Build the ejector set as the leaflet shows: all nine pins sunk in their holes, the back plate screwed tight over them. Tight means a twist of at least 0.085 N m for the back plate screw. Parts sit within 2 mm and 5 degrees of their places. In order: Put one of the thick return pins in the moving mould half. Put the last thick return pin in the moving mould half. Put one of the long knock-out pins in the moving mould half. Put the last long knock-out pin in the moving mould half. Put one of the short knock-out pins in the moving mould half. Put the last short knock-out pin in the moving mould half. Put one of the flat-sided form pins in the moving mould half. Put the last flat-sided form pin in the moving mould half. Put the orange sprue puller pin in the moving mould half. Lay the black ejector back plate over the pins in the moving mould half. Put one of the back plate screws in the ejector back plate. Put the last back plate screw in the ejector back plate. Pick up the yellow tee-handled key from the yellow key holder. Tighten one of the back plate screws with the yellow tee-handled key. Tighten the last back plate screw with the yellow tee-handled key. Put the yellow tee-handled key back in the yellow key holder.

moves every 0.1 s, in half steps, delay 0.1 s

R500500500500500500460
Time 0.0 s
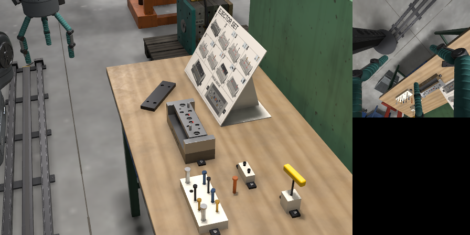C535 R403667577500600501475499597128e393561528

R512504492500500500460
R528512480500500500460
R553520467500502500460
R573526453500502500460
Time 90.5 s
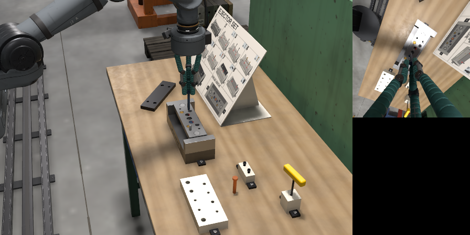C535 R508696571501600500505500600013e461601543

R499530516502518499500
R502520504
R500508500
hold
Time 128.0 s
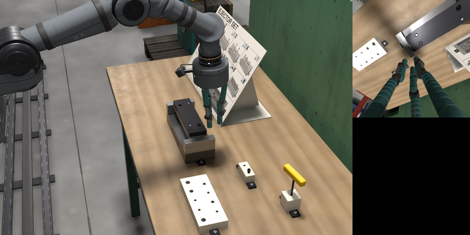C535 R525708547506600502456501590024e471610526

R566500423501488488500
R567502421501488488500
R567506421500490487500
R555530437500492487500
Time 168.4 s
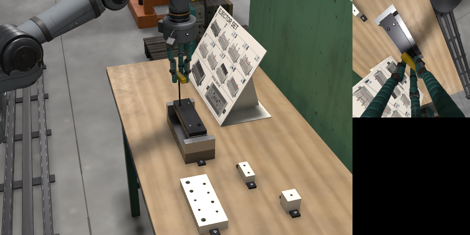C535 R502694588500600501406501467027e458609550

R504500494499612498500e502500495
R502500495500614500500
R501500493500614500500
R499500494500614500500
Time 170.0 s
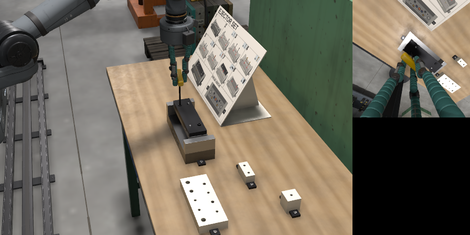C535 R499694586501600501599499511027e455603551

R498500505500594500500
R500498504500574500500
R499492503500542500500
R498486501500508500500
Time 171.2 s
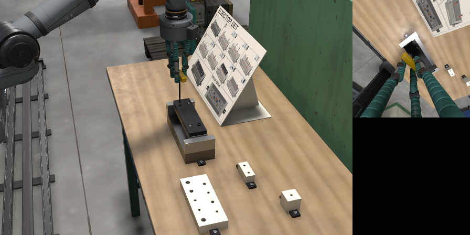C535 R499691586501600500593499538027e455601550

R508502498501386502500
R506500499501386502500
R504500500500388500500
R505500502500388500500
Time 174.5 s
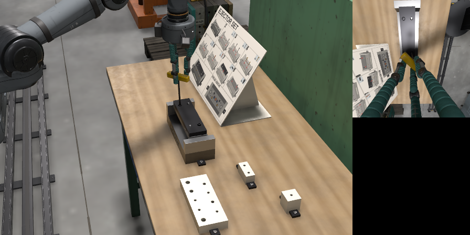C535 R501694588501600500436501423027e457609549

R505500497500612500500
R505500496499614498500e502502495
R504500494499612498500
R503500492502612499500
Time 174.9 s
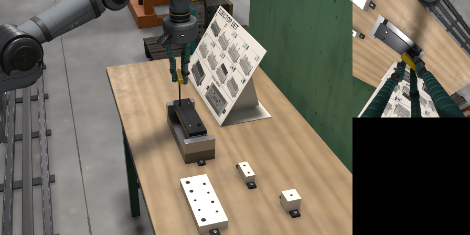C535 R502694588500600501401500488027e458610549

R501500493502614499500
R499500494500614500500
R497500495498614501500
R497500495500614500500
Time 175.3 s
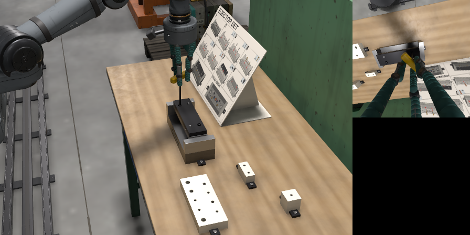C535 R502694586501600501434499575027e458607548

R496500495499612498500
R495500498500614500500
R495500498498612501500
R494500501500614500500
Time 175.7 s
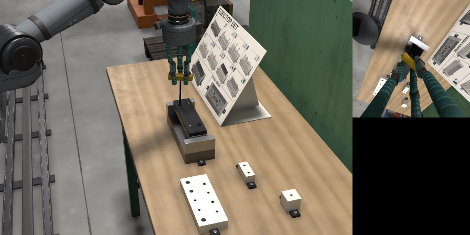C535 R501694585501600501514499599027e457605548

R494500501499614498500
R495500503500614500500
R495500504500614500500
R495500504500614500500
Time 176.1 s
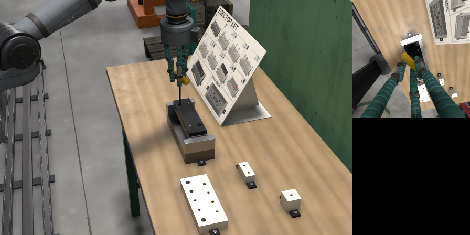C535 R500694585501600501585499553027e456603550

R496500506500614500500
R498500505500614500500
R499500507500614500500
R501500506500612500500
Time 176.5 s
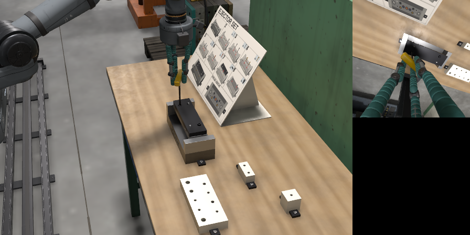C535 R499694587501600500596499470027e454603552

R500500504502596499500
R502500504502576499500
R501500502500546500500
hold
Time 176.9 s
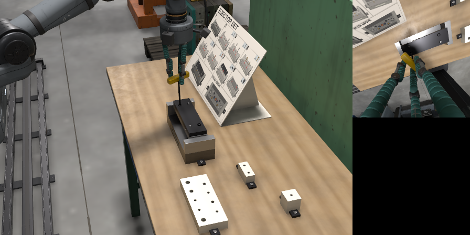C535 R499694588501600501554500416027e454605553

hold
R497500499502488499500
R497498499502474499500
R498494501500478500500
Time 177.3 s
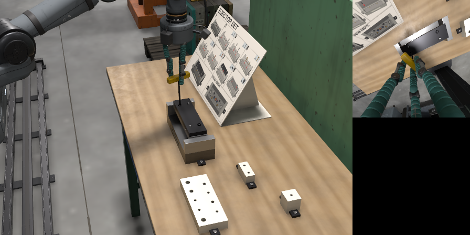C535 R499694588501600501552500414027e454604553

R501486502498488501500
R500480500500466500500
R501476497500434500500
R503480492500412500500
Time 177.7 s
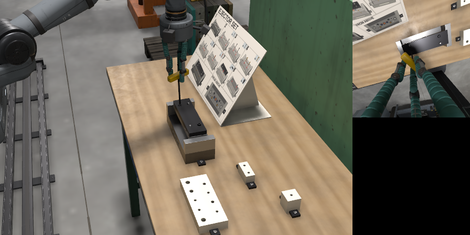C535 R499692588501600501568500426027e453603553

R508486488501402502500
R510494484501398502500
R513498481500398500500
R512500479500400500500
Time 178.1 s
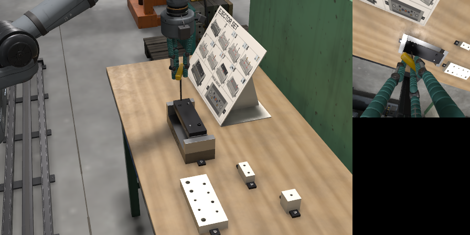C535 R500689585500600501599500489027e455601550

R510500480500400500500
R510500480500398500500
R512498479500398500500
R512500479501398502500
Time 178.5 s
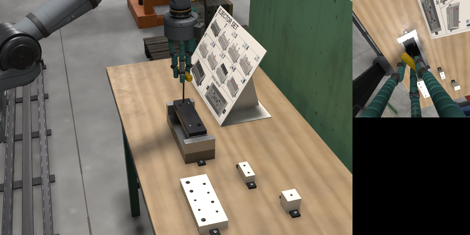C535 R503689581501600501579499561027e457600546

R512500479501398502500
R512500479500398500500
R511500482500400500500
R510500480500398500500
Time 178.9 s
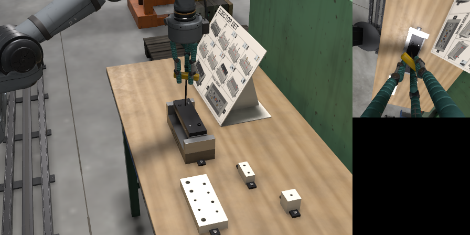C535 R506689576501600501513499599027e459600542

R510500480500398500500
R512500479500398500500
R512500479500400500500
R512500479498398501500
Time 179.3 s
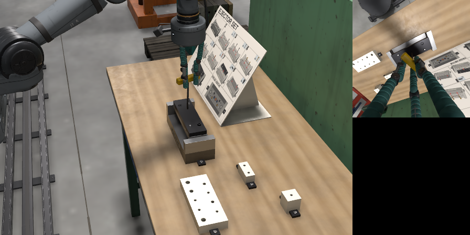C535 R508689572501600501448500585027e461600538

R510498480498398501500
R510500480500400500500
R510500480500398500500
R510500480500398500500
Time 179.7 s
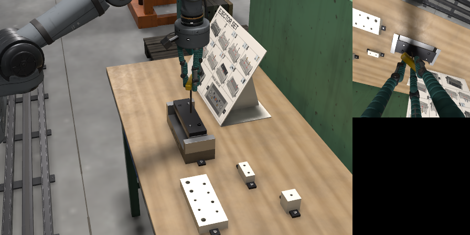C535 R511689568501600500403501524027e463601535

R513500481500398500500
R513500481500398500500
R511500482498400501500
R509504482498410501500
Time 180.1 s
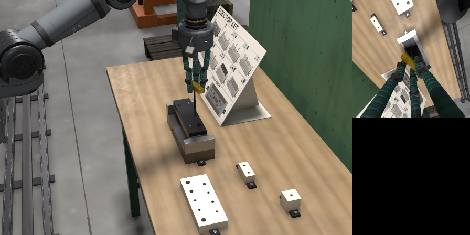C535 R513689563501600501414501449027e465602531

R507510486500430500500
R505508491500458500500
R501504497500486500500
hold
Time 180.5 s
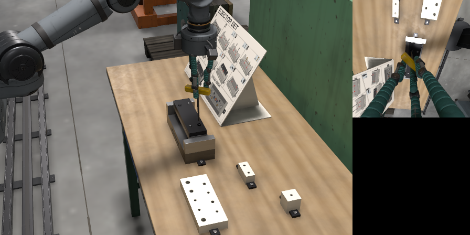C535 R515690560501600500459501409027e466603530

R500500500500500500500
R500500500
hold
hold
R502504499
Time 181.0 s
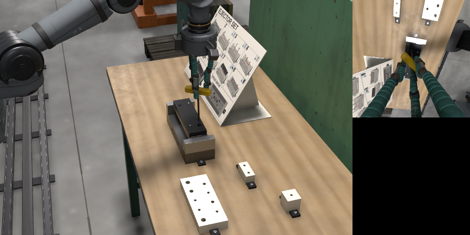C535 R515690560501600500461501408027e466603530

R503508497
R504510498
R502508499
R500508500
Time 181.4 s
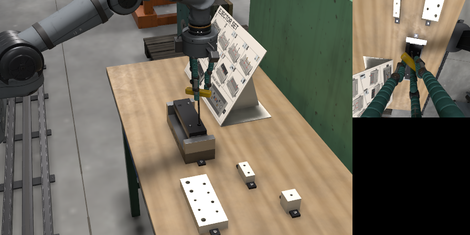C535 R516692560500600500460501408027e467604530

R498506501
R498506501
R500506500
hold
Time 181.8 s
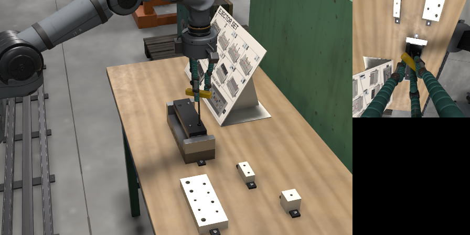C535 R516693560501600500460501408027e466604530

hold
R500502500
R500498500
R500494500
R497494499
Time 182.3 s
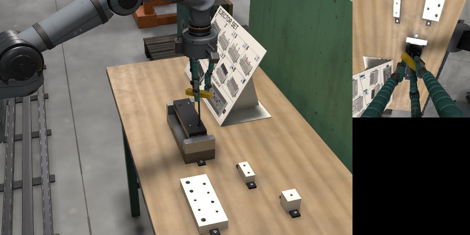C535 R516693560501600500461501408027e467604530

R497498499
R500504500
R500508500
R500508500
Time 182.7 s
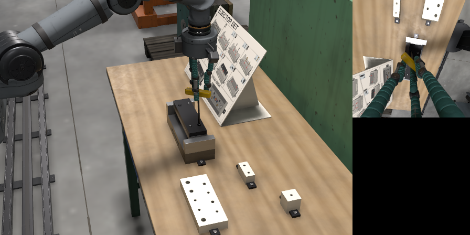C535 R515692560501600500460501408027e466604529

hold
hold
hold
R500502500500504500500
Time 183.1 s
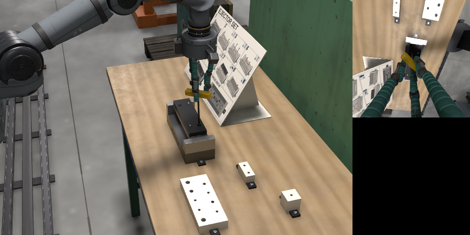C535 R515693560501600501460501408027e466604529

R503502501500528500500
R504502500500558500500
R506502499500586500500
R505502497500604500500
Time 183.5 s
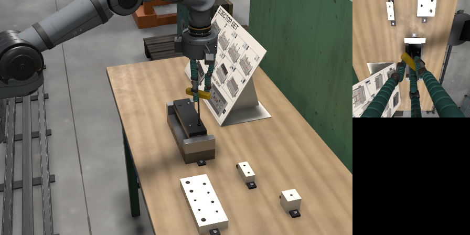C535 R516693560501600501447501415027e467604530

R505502497500610500500
R505502496500614500500
R504502494499614498500
R502502495499614498500
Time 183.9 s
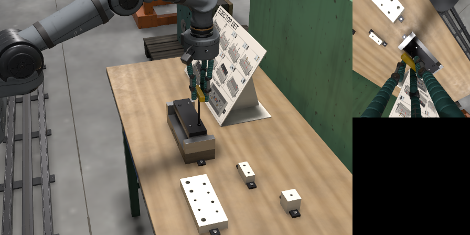C535 R517693559500600501403500478027e467605530

R501502493500612500500
R501502493500614500500e500496496
R499502494500614500500
R497502495500614500500
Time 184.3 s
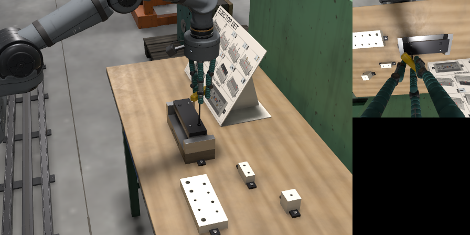C535 R517693558501600501427500569027e467603530

R496502495500612500500
R495502498498614501500
R495502498498614501500
R493502499498614501500
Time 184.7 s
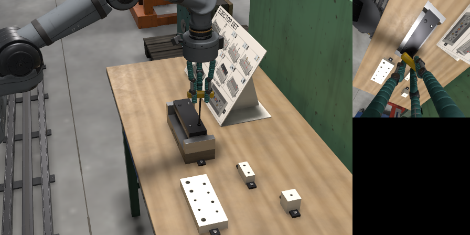C535 R516693557501600501505499600027e466601530

R494502501500614500500
R494500501500614500500
R495500503500614500500
R495500504498614501500
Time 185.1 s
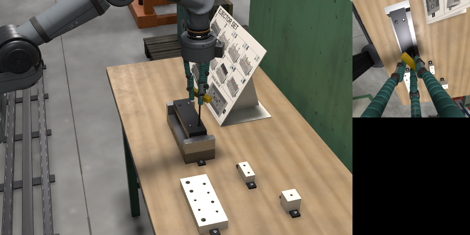C535 R515693557501600501580498560027e465599532

R496500506498614501500
R496500506500612500500
R498500505500614500500
R499500507500610500500
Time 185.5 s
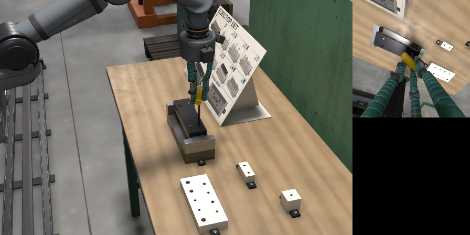C535 R514694558501600500599499489027e463599534

R501500506500596500500
R500500504500572500500
R501494502500540500500
R500488500501508502500
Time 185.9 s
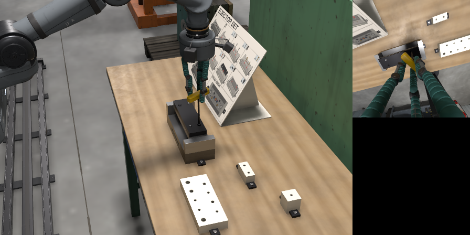C535 R514694559501600500564500423027e462601536

R499484498501474502500
R498488496500442500500
R497494495500414500500
R500498496502396499500
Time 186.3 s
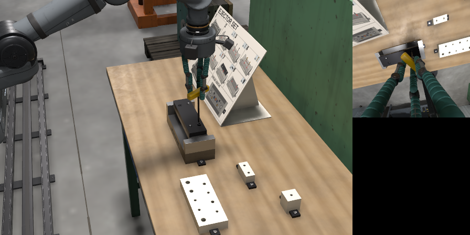C535 R514691558500600500572500431027e462600536

R501500493502390499500
R501500493501388502500
R504498494501386502500
R506500495500386500500
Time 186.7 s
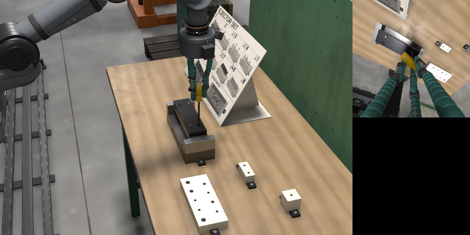C535 R514691557500600501600499506027e463598533

R505500497500388500500
R504500498500388500500
R506500499502386499500
R506500499503386501500
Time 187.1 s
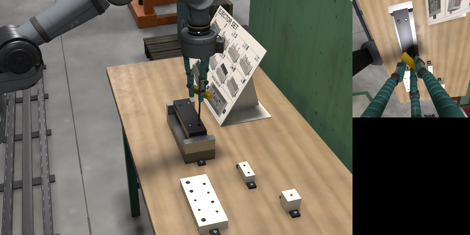C535 R515691557501600500568499573027e465599531

R507500501501386502500
R506500504500388500500
R504500505500386500500
R503498505500386500500
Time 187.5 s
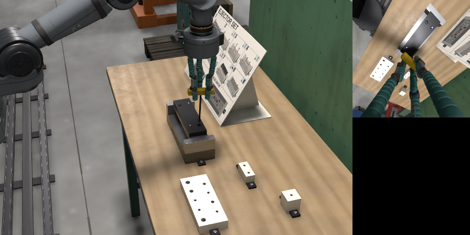C535 R517691557500600501478499598027e466601530

R503498505500386500500
R503500505500386500500
R500502504500386500500
R498500505500388500500
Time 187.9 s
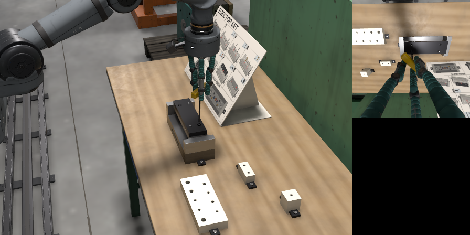C535 R517691558501600501411500546027e467603530

R498498505500386500500
R496500506500386500500
R495500504500386500500
R495500503500388500500
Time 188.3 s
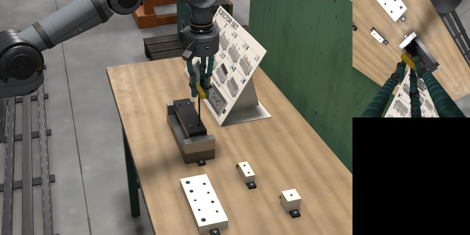C535 R517691559501600501404501473027e467604530

R496498500500406500500
R496500502500428500500
R498506501500460500500
R498510501
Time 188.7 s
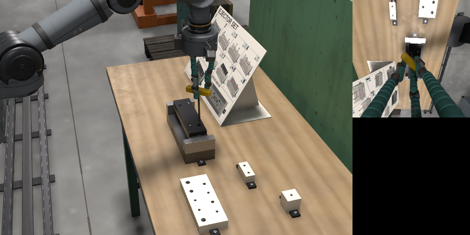C535 R516691560501600501455501411027e466603529

R500510500500498500500
R499508498
R499508498
R500506500
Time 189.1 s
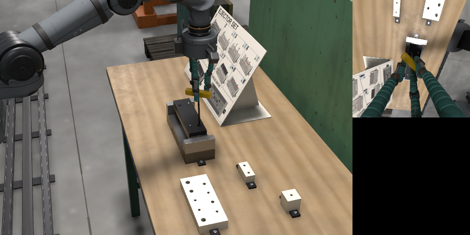C535 R515693560501600501460501408027e466604529

R501504502
hold
hold
hold
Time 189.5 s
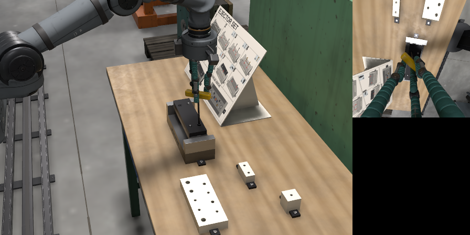C535 R515694560501600501460501408027e467605529

R503500501500528500500
R504500500500560500500
R506500499500586500500
R505500497502604499500
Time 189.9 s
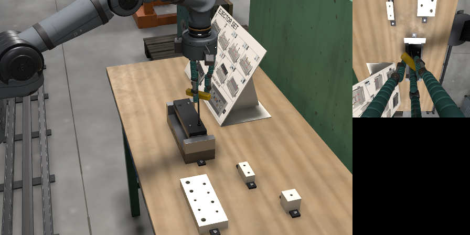C535 R516694560500600500447501415027e467605530

R505500496501612497500
R505500496500614500500
R505500496500614500500
R504500494500614500500e504502494
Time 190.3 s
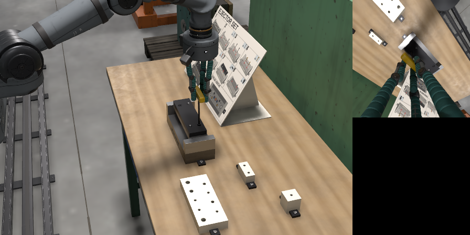C535 R516694559501600501403501477027e467605530

R501500493499614498500
R501500493502614499500
R499500494500614500500
R497500495500614500500
